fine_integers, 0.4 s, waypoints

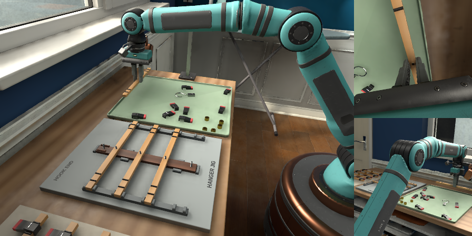R 986 -115 66, 0 0 -100, 99 -11 0, 14. Base. Camera 738 763 467, 7 -83 -55, -99 -12 4
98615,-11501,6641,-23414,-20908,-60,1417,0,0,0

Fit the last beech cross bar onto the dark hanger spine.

90647,2187,8603,-23410,-20916,-40,17,-1,-4,-1
